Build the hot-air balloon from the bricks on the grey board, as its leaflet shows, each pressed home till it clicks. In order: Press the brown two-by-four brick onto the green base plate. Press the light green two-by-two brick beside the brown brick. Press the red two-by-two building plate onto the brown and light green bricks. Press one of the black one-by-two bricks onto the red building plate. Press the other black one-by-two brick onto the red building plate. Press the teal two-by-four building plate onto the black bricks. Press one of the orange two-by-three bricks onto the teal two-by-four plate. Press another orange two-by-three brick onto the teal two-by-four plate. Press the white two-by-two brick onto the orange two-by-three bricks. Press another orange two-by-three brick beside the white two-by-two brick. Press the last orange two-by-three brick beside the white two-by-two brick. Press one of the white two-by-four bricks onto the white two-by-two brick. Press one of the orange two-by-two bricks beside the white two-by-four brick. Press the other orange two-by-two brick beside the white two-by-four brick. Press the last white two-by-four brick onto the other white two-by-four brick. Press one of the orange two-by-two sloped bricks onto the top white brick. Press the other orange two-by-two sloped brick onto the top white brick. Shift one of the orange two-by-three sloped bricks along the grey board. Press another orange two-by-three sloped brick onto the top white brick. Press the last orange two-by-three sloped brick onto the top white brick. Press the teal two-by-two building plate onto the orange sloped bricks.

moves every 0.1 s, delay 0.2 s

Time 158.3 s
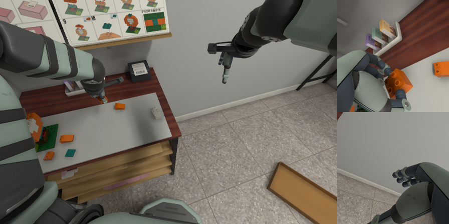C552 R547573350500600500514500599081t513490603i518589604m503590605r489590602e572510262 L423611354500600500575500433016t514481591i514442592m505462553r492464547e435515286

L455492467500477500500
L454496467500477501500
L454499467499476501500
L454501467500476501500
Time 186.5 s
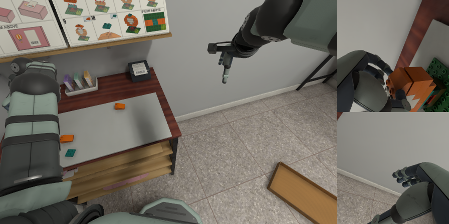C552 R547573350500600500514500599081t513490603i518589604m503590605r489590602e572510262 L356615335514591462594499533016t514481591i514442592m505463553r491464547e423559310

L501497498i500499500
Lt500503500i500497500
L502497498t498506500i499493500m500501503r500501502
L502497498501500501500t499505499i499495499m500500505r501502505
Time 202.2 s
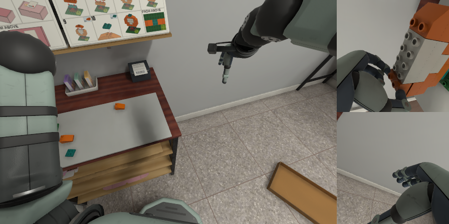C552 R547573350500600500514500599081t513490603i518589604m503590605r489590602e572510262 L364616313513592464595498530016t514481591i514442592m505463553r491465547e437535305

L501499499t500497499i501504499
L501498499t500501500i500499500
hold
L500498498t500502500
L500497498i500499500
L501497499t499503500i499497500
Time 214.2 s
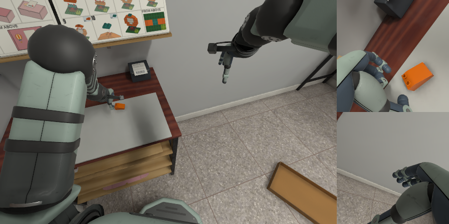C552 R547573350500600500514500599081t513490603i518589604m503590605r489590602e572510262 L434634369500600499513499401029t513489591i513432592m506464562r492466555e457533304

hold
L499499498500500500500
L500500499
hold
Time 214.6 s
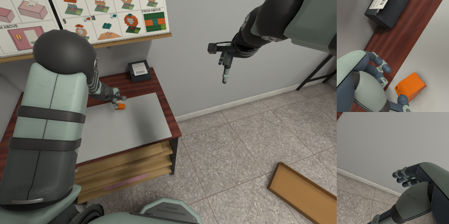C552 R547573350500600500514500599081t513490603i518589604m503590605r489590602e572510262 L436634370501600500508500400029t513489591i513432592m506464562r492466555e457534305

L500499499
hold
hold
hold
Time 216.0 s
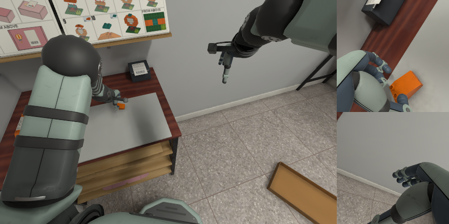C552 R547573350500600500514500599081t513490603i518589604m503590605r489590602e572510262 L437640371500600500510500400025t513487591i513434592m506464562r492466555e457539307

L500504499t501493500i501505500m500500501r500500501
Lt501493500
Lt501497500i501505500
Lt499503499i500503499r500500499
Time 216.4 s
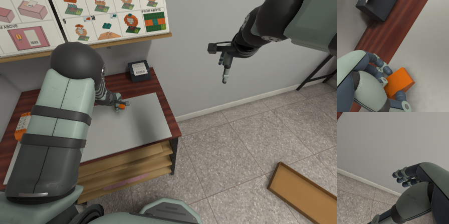C552 R547573350500600500514500599081t513490603i518589604m503590605r489590602e572510262 L436644371500600500510500400017t514481591i514439591m506463562r492466556e457541308

Lt500500499i501506498m500500497r500500498
Lt500494497i501509496r500500497
hold
Lt501490497i501509497m500500497r500500498
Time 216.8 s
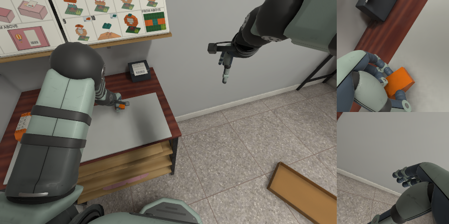C552 R547573350500600500514500599081t513490603i518589604m503590605r489590602e572510262 L436644371500600500510500400017t514482590i514442591m506463561r492466555e457541308

L500499498500501500500t501488497i502511497r500500498
L498496497500507500500t501487496i502512496m500500497r500500498
L496493495500514500500i502513495m500500497r500500498
L494491493500522499500t501486495i502514494r500500498
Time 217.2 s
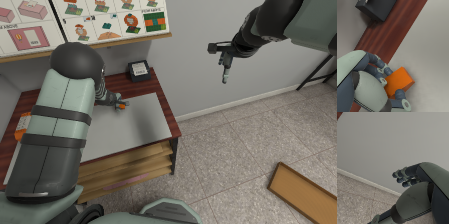C552 R547573350500600500514500599081t513490603i518589604m503590605r489590602e572510262 L437644371500600500508500400016t514481591i514441591m506463558r492466552e456540308

L492491491500527499500m500500498r500500498
L491491491500529499500m500500498r500500498
L492493491500530500500
L493495492500530500500
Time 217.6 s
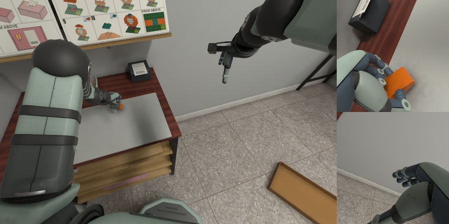C552 R547573350500600500514500599081t513490603i518589604m503590605r489590602e572510262 L434640368500600500475500403016t514481591i514442592m506463555r492466550e446540308

L493496492500530499500m500499499r500499499
L492497491500530499500
L492499491500530500500
L492500491500530500500
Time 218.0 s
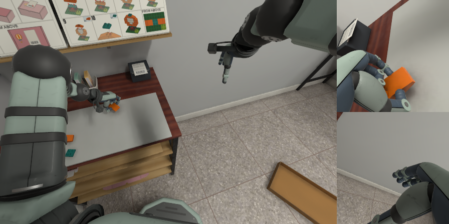C552 R547573350500600500514500599081t513490603i518589604m503590605r489590602e572510262 L430638365500600500436500423016t514481591i514442592m506463553r492466548e435545309

L493502491500528499500r500499499
L495507493500522499500
L497510495500515500500
L499507497500508500500e490513499
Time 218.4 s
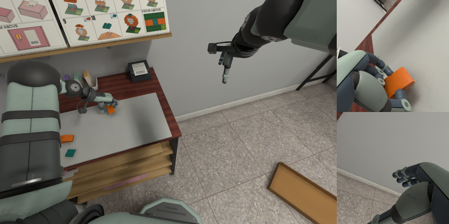C552 R547573350500600500514500599081t513490603i518589604m503590605r489590602e572510262 L427639361500600500410500457016t514481591i514442592m506462553r492465547e425555310

hold
hold
hold
hold
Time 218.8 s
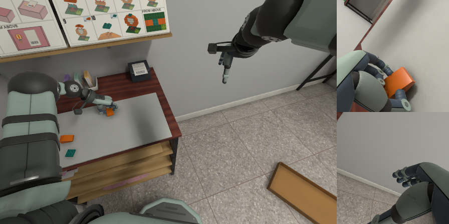C552 R547573350500600500514500599081t513490603i518589604m503590605r489590602e572510262 L426642361500600500406500466016t514481591i514442592m506462553r492464547e423557309

hold
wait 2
L503499499
hold
hold
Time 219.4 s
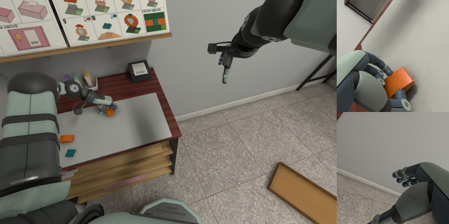C552 R547573350500600500514500599081t513490603i518589604m503590605r489590602e572510262 L426642361500600500406500466016t514481591i514442592m506462553r492464547e423557310

hold
hold
L501501498
L501503498
L501504498
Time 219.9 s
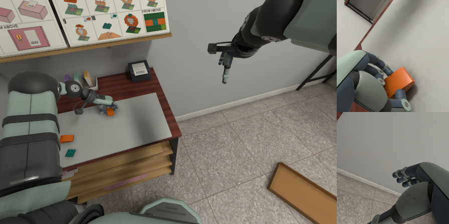C552 R547573350500600500514500599081t513490603i518589604m503590605r489590602e572510262 L427642361500600500406500466016t514481591i514442592m506462553r492464547e423558310

L500503499
L500503499
L501499499
hold
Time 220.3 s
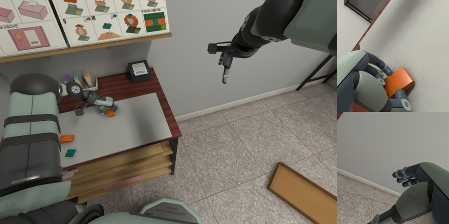C552 R547573350500600500514500599081t513490603i518589604m503590605r489590602e572510262 L426644361500600500406500466016t514481591i514441592m506462553r492464547e423559310

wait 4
Lt501488496i502512495r500499500
Lt500495499i501505499
Lt500501500i500500501r500501500
Li500499500r500501500
Lt500501500
Lt500501500i500499499
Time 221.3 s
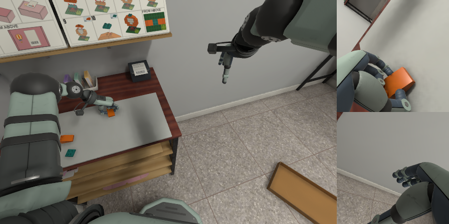C552 R547573350500600500514500599081t513490603i518589604m503590605r489590602e572510262 L427644361500600500406500466018t514482591i514440592m506462553r492465547e423559310

Lt499503500i499498500
Lt499507500i499493500m500500502r500500502
Lt498507500i499492500m500501505r500501504
Lt499504500i499495500m500501506r500502505
Lm500501506r500501505
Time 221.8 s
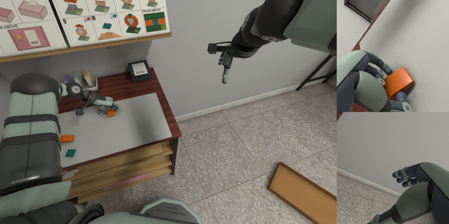C552 R547573350500600500514500599081t513490603i518589604m503590605r489590602e572510262 L427644361500600500406500466027t513488591i513434592m506463555r492465549e423559310

Lm500500504r500500504
Lm500500503r500500503
L501498499
Lr500500501
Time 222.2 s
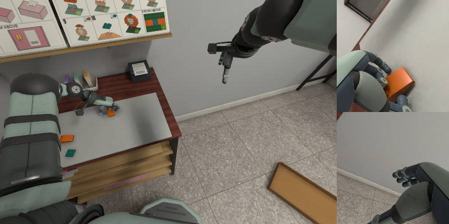C552 R547573350500600500514500599081t513490603i518589604m503590605r489590602e572510262 L427644361500600500406500466028t512489591i513432592m506464561r492466554e423559310

L501497498
L500495498
L500485498500499500500
L498474496500497500500
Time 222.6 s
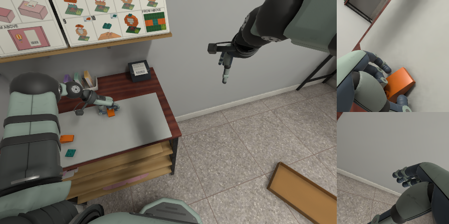C552 R547573350500600500514500599081t513490603i518589604m503590605r489590602e572510262 L427643361500600500406500466028t512489591i513432592m506464562r492466555e423558310

L491469489500489500500
L481471479500479501500
L475482474500473501500
L472494472500471500500
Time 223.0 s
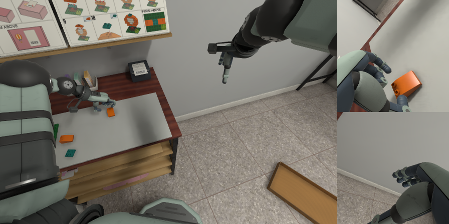C552 R547573349500600500514500599081t513490603i518589604m503590605r489590602e572510262 L422632357500600500413500451028t512489591i513432592m506464562r492466555e425545306

L471502472500470500500
L471503472500470501500
L473503472500471501500
L473503472500471500500
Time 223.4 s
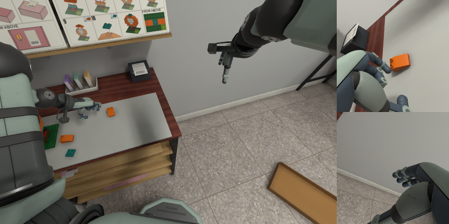C552 R547573350500600500514500599081t513490603i518589604m503590605r489590602e572510262 L410632345500600500442500419028t512489591i513432592m506464562r492466555e425535301

L473503472500470500500
L472503472500470501500
L472503472500471501500
L473503473500471501500e499498498
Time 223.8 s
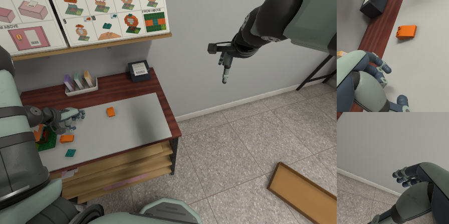C552 R547573350500600500514500599081t513490603i518589604m503590605r489590602e572510262 L398633334500600500482500402028t512489591i513432592m506464562r492466555e423531298

L477502477500475500500
L483502482500481500500
L491501489500489501500
hold
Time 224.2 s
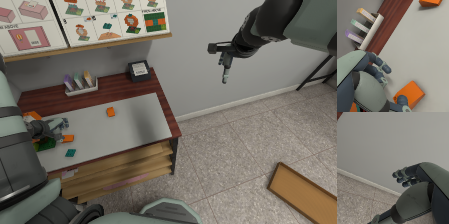C552 R547574350500600500514500599081t513490603i518589604m503590605r489590602e572510262 L388635325501600501518500402028t512489591i513432592m506464562r492466555e421530296

hold
hold
hold
L500505500
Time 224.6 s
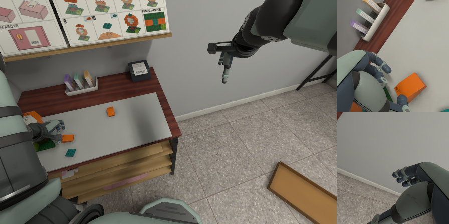C552 R547574350500600500514500599081t513490603i518589604m503590605r489590602e572510262 L387635324500600500522500402028t512489591i513432592m506464562r492466555e422530296

L500512500500500499500t501497500i501502500
L501516499t501497499i501503499
L501517499t501494499i501505498m500500498r500500499
L501513499t500498500i500502500m500500501r500500501
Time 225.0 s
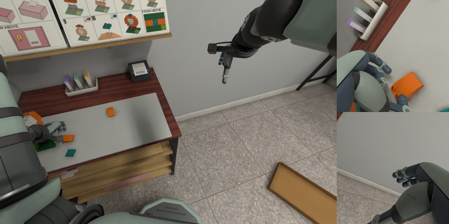C552 R547574350500600500514500599081t513490603i518589604m503590605r489590602e572510262 L387640324501600500522500402026t513487591i514434592m506464562r492466555e420533298

L501509499t500495500i500504500m500500501
L501504499t501493500i500504501r500500501
Lt501492500i500505500
Lt501499500i501505500
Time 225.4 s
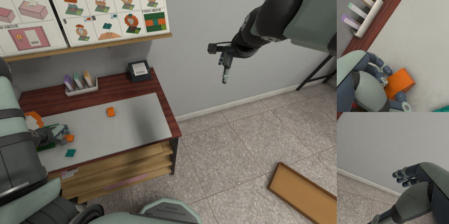C552 R547574350500600500514500599081t513490603i518589604m503590605r489590602e572510262 L387644324501600500522500402018t513482590i514439591m506464563r492466556e418537299

Lt500503499i501503499r500500499
Lt500499499i501506498m500500498r500500498
Lt500493497i501508496m500500497r500500497
Lt500491498i501507497
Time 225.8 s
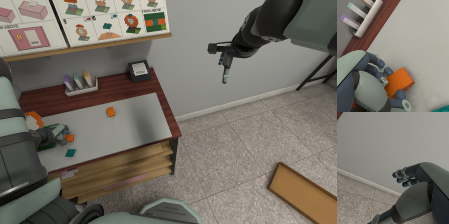C552 R547573350500600500514500599081t513490603i518589604m503590605r489590602e572510262 L387644324501600500522500402018t514483590i514441591m506464562r492466555e418537299

Lt501489497i502509497m500500497r500500498
L500497499t501488496i502511496m500500497r500500498
L499485499500497501500t501487496i502512496r500500498
L497472500500493501500i502514495m500500497r500500498
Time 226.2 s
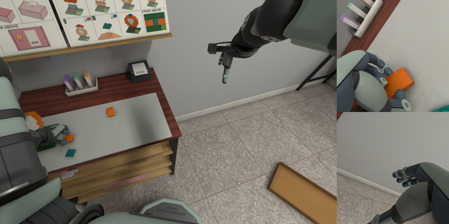C552 R547574350500600500514500599081t513490603i518589604m503590605r489590602e572510262 L387644324501600500522500402016t514481590i515441591m506463558r492466552e418537299

L492461502500484500500r500500498
L487454503500475500500t501487495m500500497r500500498
L484452504500471501500
L482454504500470501500m500500498r500499498
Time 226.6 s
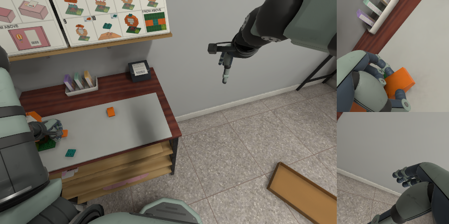C552 R547573350500600500514500599081t513490603i518589604m503590605r489590602e573510262 L383629325500600500543500410016t514481591i515442592m506463555r492466550e429526296

L482458505500470501500e539490497
L482463504500470500500e533495500
L483469504500470500500m500499499r500499499
L483475504501470501500
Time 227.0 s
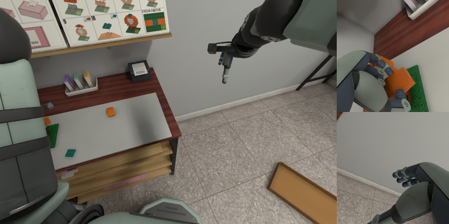C552 R547573350500600500514500599081t513490603i518589604m503590605r489590602e572510262 L375612327500600499577500436016t514481591i515442592m506463553r492465548e445520294

L483483504501471501500
L483489504500471500500
L483496504500470500500
L483501504500470501500
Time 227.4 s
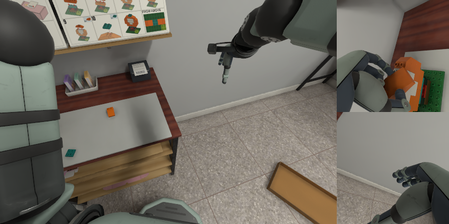C552 R547574350500600500514500599081t513490603i518589604m503590605r489590602e572510262 L368604329500600500597500475016t514481591i515442592m506462553r492464547e449522296

L483504504500470501500
L484506504501472501500
L487510502501478500500
L492513500500486500500
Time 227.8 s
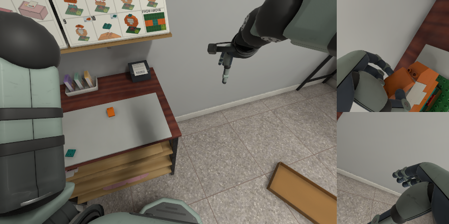C552 R547574350500600500514500599081t513490603i518589604m503590605r489590602e572510262 L361605331500600500598500518016t514481591i515442592m506462553r492464547e444528301

L496509499500493500500
hold
hold
hold
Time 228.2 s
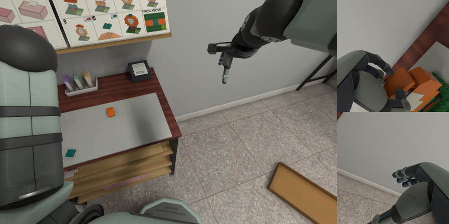C552 R547574350500600500514500599081t513490603i518589604m503590605r489590602e573510262 L358609331500600500595500531016t514481591i515442592m506462553r492464547e440532303

hold
hold
L501501499500499500500
L501503498500498499500t502487495r499499500
L501504498
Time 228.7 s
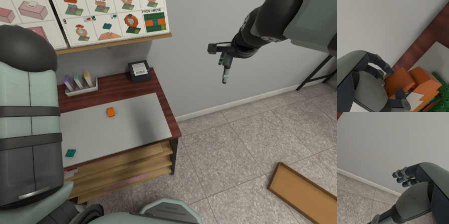C552 R547574350500600500514500599081t513490603i518589604m503590605r489590602e572510262 L358610331500600500595500532016t514481591i515442592m506462553r492464547e440532303

L501503499
L501502499
L501503499
L501504498
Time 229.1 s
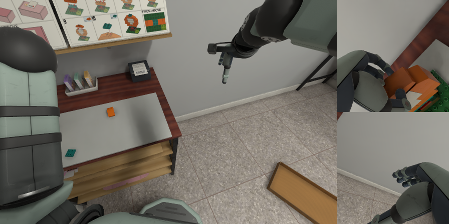C552 R547574350500600500514500599081t513490603i518589604m503590605r489590602e572510262 L358611331501600500594499533016t515481591i515442592m506462553r491463547e439533304

L501506498
L501508498
L501510498500500499500
L501510499
